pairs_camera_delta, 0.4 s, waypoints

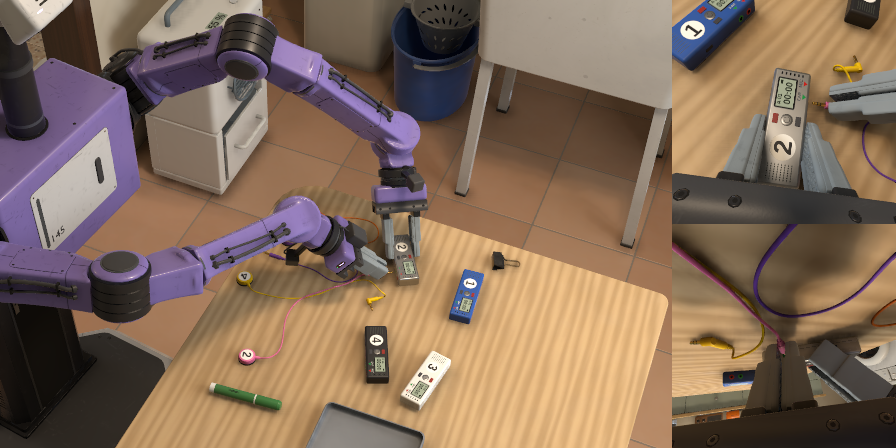R 75 80 1986, 68 42 60, -14 -73 67, 6. L 122 49 2024, 7 99 13, -99 9 -11, 37. Camera 1530, 2 -68 -73

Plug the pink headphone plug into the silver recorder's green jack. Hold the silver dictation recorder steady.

R: position x=+12 y=+0 z=+2 rotation rx=+0.0 ry=+0.1 rz=+0.0 grip=-6 | L: position x=+0 y=+0 z=-1 rotation rx=-0.1 ry=+0.2 rz=+0.2 grip=-37
